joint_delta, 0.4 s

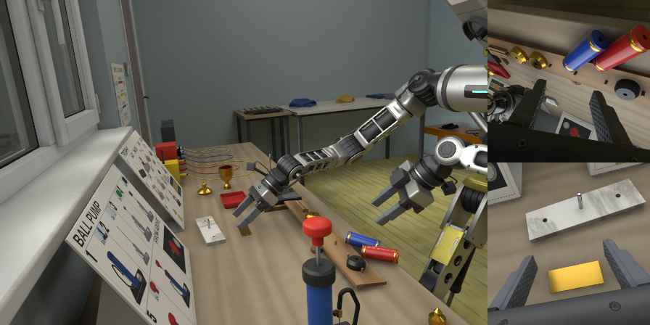R joints 36 34 -34 76 -164 52 39, 647 -339 41, 75 -16 -64, -21 -98 0, 80. L joints 62 34 -81 121 -136 57 -117, 409 -34 113, 38 -58 -72, 52 78 -36, 53. Torso joints 338. Base. Camera 994 579 463, -37 -90 -25, -91 40 -8

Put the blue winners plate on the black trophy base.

L525466436458466479372494
